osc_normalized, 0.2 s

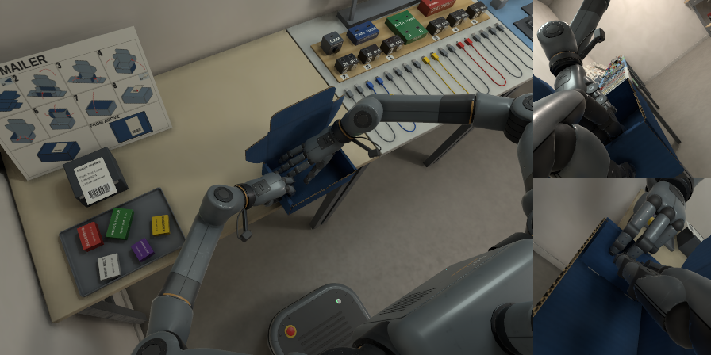R 519 -80 897, 9 0 -100, 10 99 1, 27, tips 64 98 77, 33 139 100, 6 145 110, -21 132 108. L 475 47 902, 1 -42 -91, -3 91 -42, 12, tips 16 -37 122, 25 -65 124, 6 -65 124, -14 -43 56. Base. Camera 213 315 1791, 34 -26 -90, -49 -87 7

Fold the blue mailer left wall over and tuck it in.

[0.000, 0.000, 0.000, 0.000, 0.000, 0.000, 0.49, 0.013, -0.023, 0.021, -0.001, -0.041, 0.039, 0.000, -0.022, 0.014, 0.001, 0.011, -0.011, 0.000, 0.000, 0.000, 0.000, 0.000, 0.000, 0.99, 0.000, 0.000, 0.000, 0.000, 0.000, 0.000, 0.000, 0.000, 0.000, 0.000, 0.000, 0.000, 0.000, 0.000, 0.000]
